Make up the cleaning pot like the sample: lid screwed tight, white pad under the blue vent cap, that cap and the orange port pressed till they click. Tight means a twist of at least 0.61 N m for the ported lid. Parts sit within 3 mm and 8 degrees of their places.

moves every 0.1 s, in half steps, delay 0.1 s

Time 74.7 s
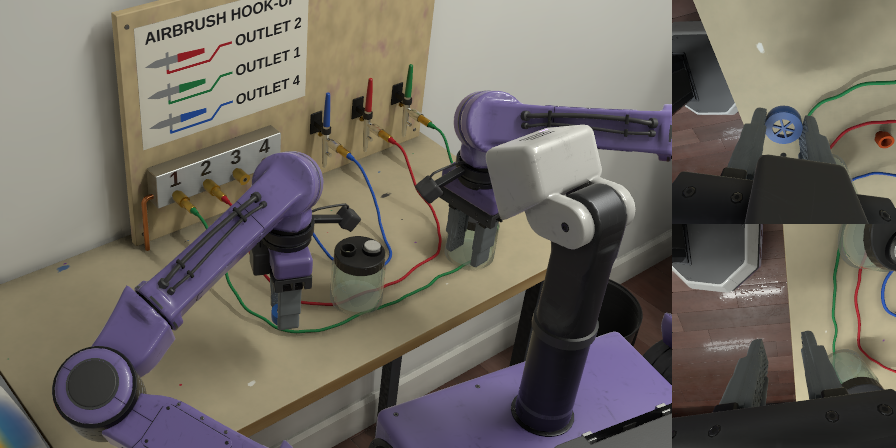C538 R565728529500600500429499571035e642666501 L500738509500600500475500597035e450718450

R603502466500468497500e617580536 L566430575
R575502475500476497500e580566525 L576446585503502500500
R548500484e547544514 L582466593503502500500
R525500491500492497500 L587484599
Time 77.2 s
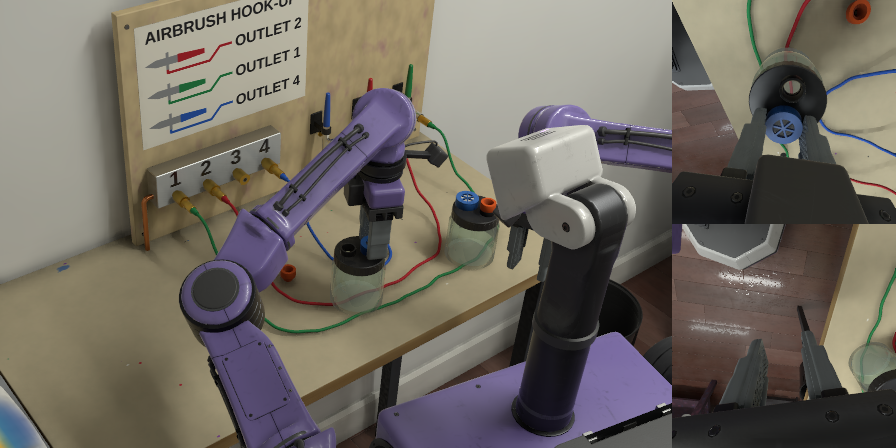C538 R584728523501600501417500555035e666681509 L530735541500600500478500597035e481712481

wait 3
L500510500
L500502500498500499514
L500502500498500499511
hold
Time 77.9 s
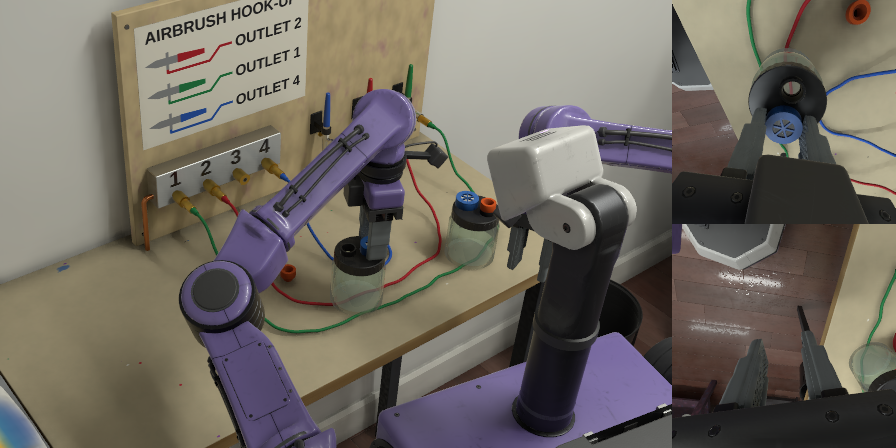C538 R584728523501600501417500555035e666681509 L530735541500600500478500597040e481712481

hold
L500496500
L500488500
L499480502
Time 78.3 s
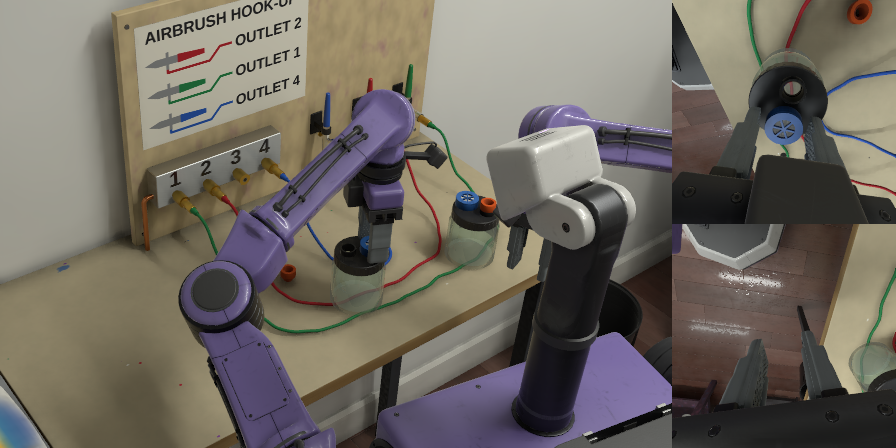C538 R584728523501600500417500555035e666681508 L530736541500600500478500597046e481713481

L492466504
L481456505e507476495
L456454514500496500500
L430458521500492500494
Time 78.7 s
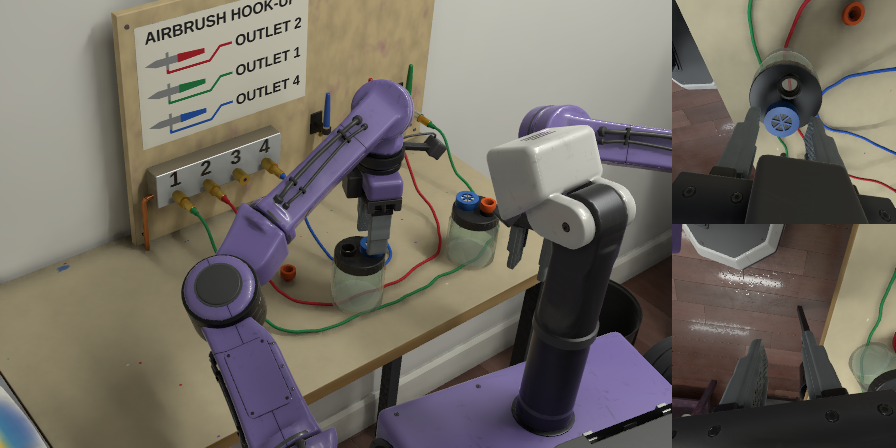C538 R584728523501600500417500555035e666681508 L529731542500600500478501597046e482709481

L404480531500488500500
L390508536500486500500
L394548534500484500500
L407582531500484500500
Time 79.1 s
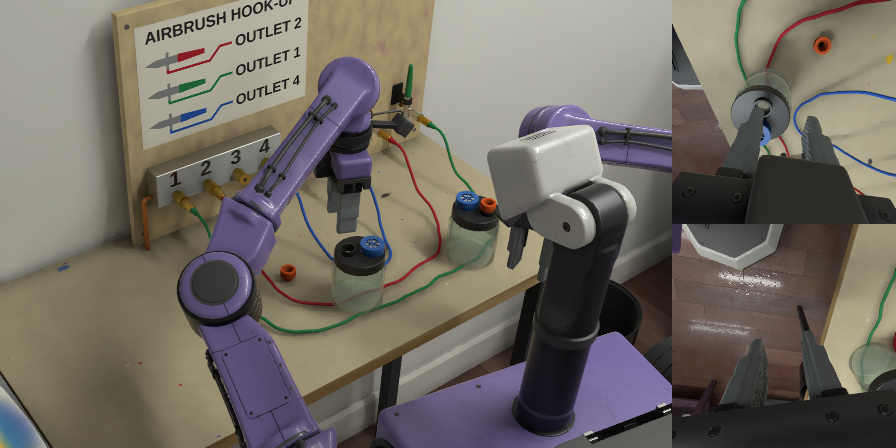C538 R584728523501600501417500555035e666681509 L516727546501600499472501596040e480707479

L426602523500486500500
L444606517502488501500e466590498
L463588512502490501500e475578496
L477566507e486558499
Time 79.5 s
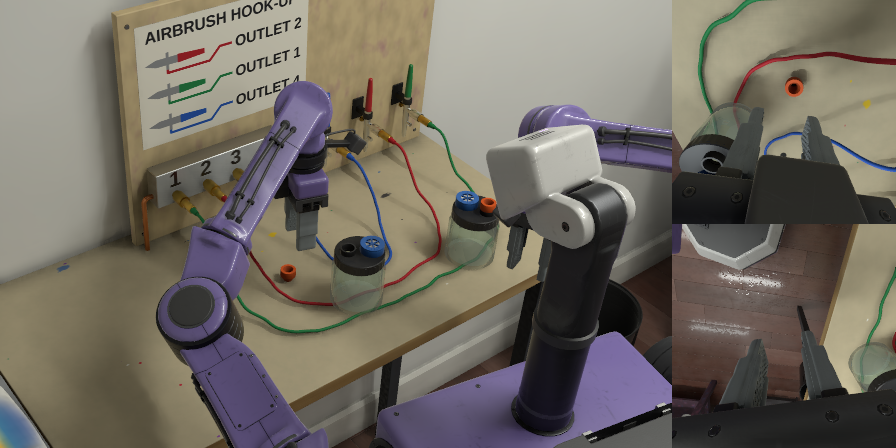C538 R583728523501600500417500555035e666681509 L503741550501600499465501594040e474719479

L488538503500496500500
hold
hold
hold
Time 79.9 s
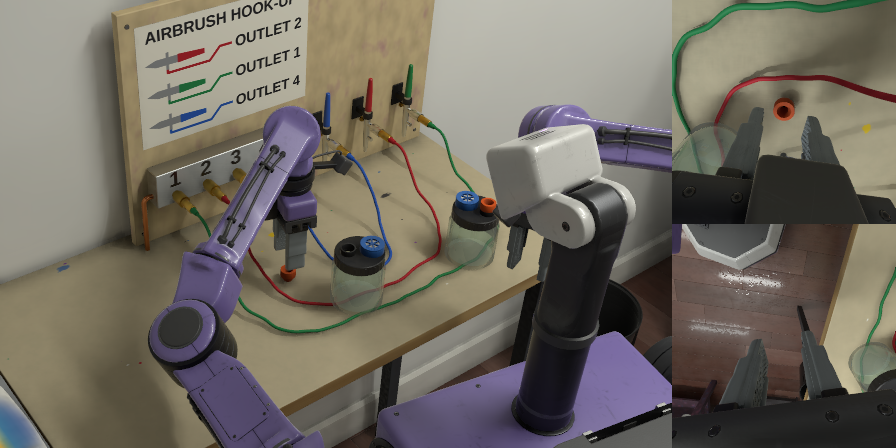C538 R584728523501600500417500555035e666681509 L500749551501600500462501592040e472726478

hold
L500504500
L500508500502500501500
L500518500
L500526500
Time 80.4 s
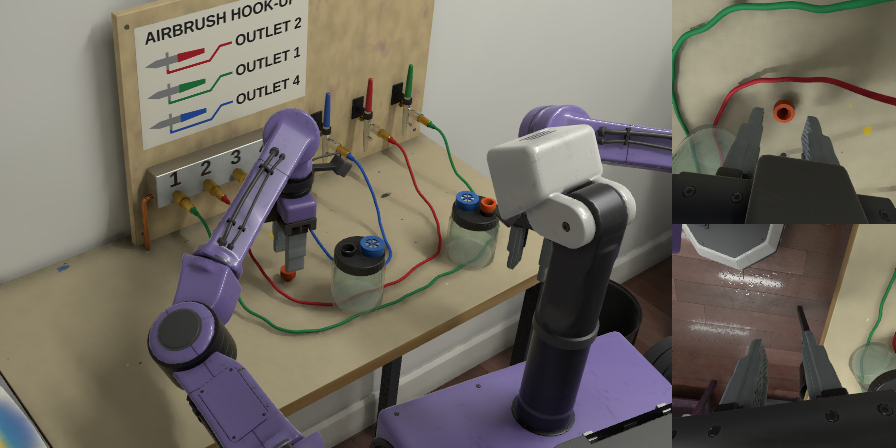C538 R584728523501600500417500555035e666681509 L499750551500600500462500592040e472727478

L500532500
L500534500
L500528500
L500522500
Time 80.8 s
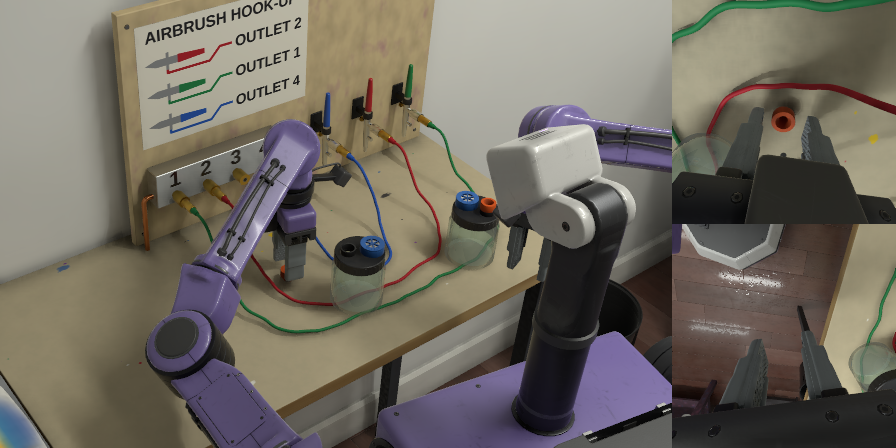C538 R584728523501600500417500555035e666681509 L499755551500600500462500592040e471730478

hold
hold
hold
hold
L500500500499500502460
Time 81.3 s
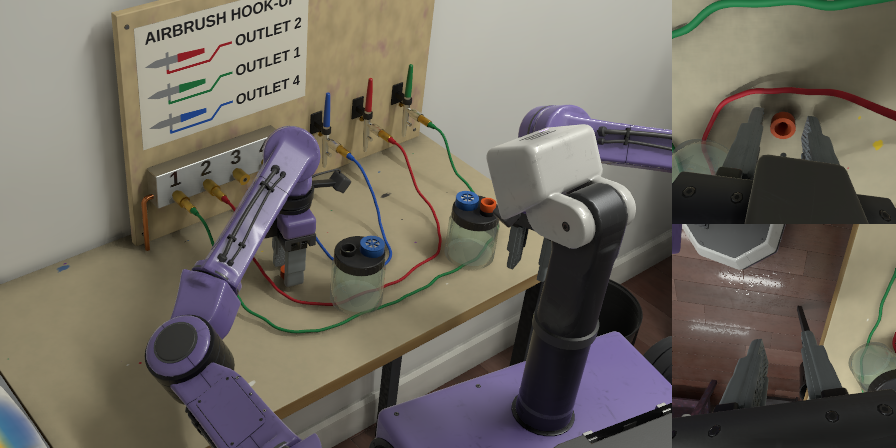C538 R584728523501600500417500555035e666681509 L499757551500600500462500592040e471732478

hold
hold
hold
hold
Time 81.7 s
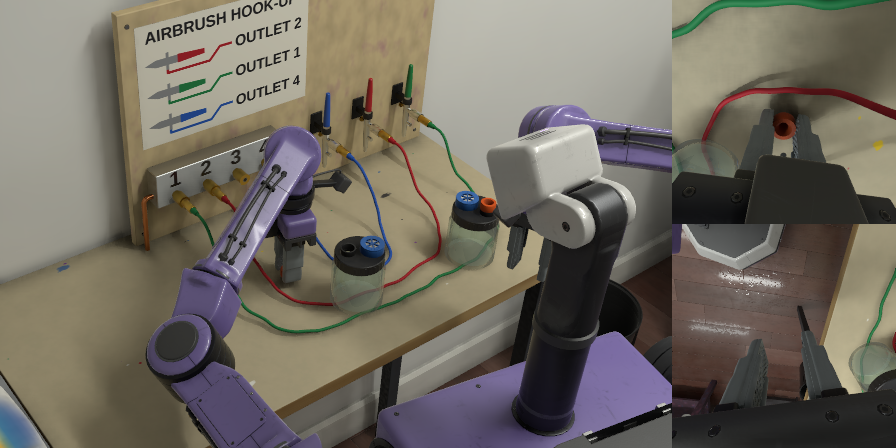C538 R584728523501600500417500555035e666681509 L499757551500600500462500592022e471732478

hold
L501488498
L502474497
L508446493
L513418490e509444502
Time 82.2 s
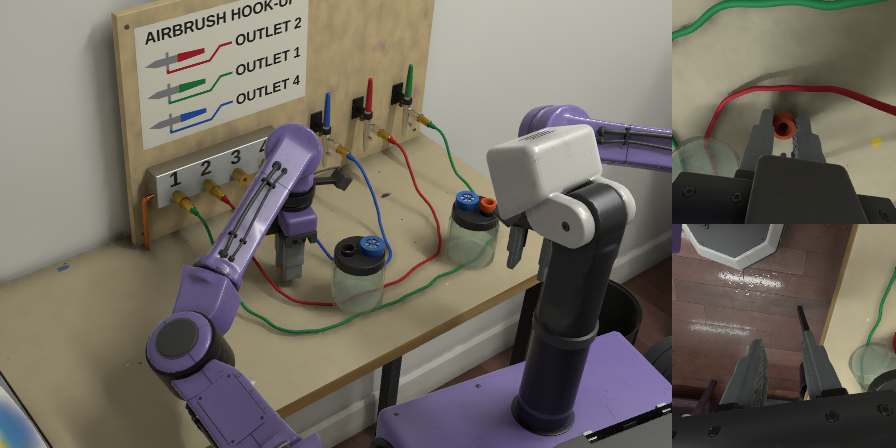C538 R583728523501600500417500555035e666681509 L500755551499600500462500592022e471731478

L521390486501500498500e514418501
L530372481e519402495
L543376471501498498500e520398490
L557394461
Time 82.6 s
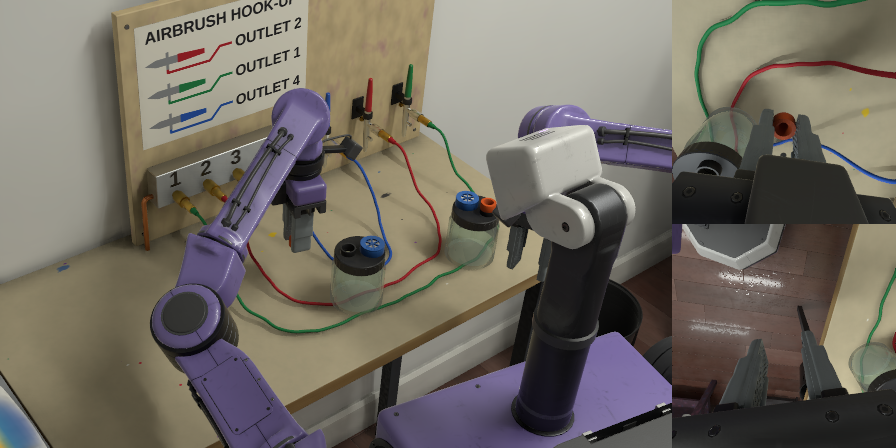C538 R583728523501600500417500555035e666681508 L503738549500600500462500592022e473719478

L570432453
L574464451
L565490457
L549502467
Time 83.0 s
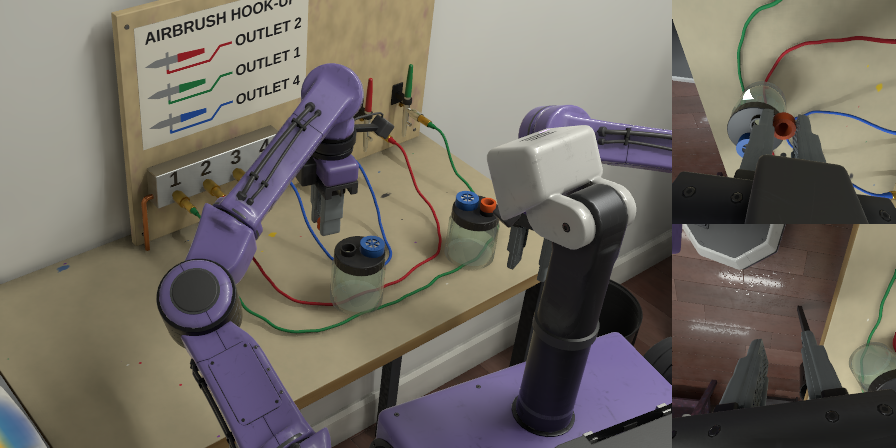C538 R584728523501600500417500555035e665681509 L514727542500600501461499592022e475707476

L529506479
hold
hold
hold
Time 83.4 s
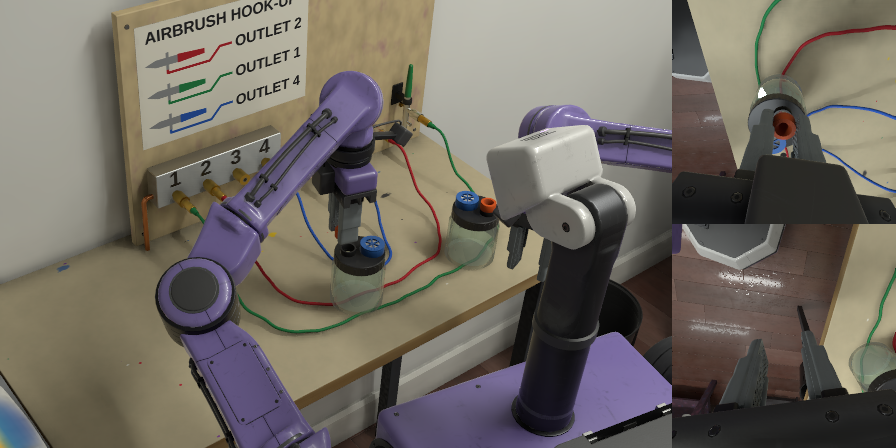C538 R584728523501600500417500555035e666681509 L519727538500600501461500592022e475706475

hold
L504502501
L506506502
L512512504
L513516506
L513522506
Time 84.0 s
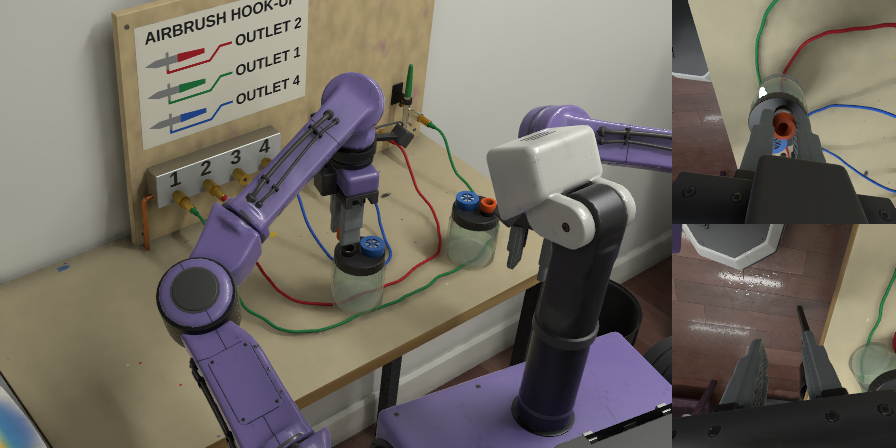C538 R584728523501600500417500555035e666681509 L520728539500600500461500592022e475707476

L509524505
L504526501
L500524500
L500522500
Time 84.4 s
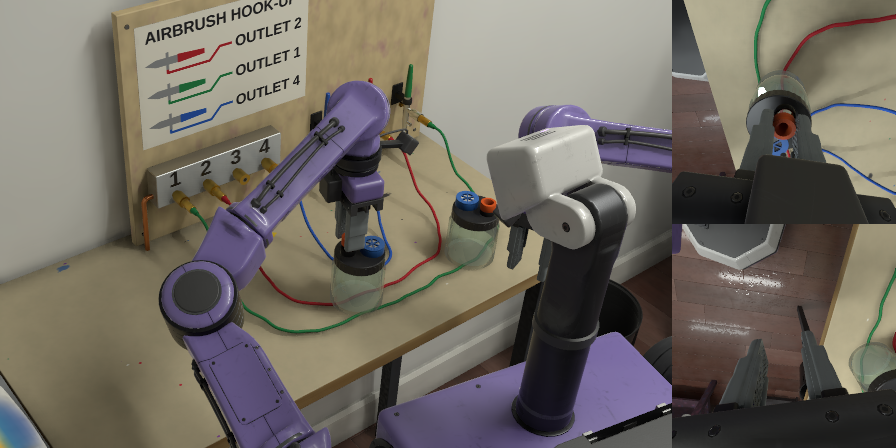C538 R584728523501600500417500555035e666681509 L522732539500600500461500592022e476709477

L500516500
hold
L503510500
hold
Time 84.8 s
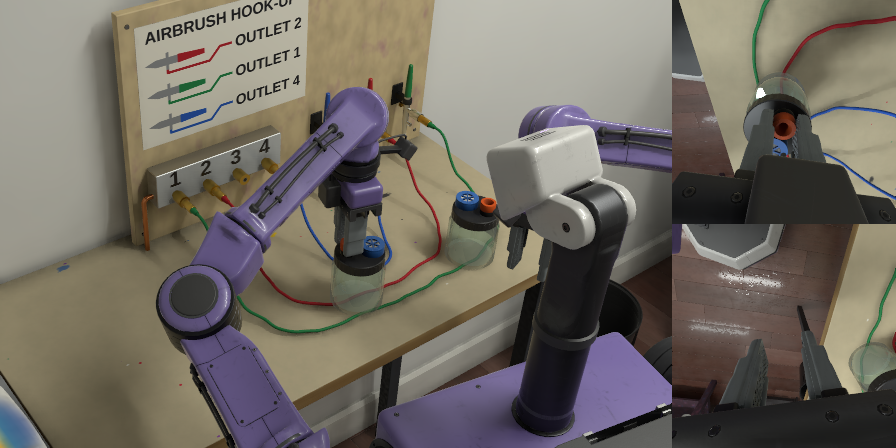C538 R584728523501600501417500555035e666681509 L521734539500600501461499592022e475711477

hold
L503506500
L503502500498500499515
L503500500498500499513
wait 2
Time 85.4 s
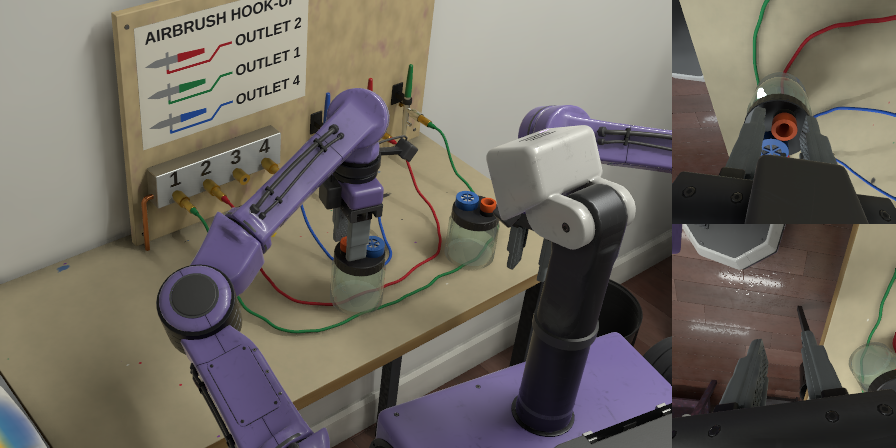C538 R584728523501600500417500555035e666681508 L522734540500600500461500592035e475711477

hold
L500492500
L500482500e506492502
L502460501e514476501
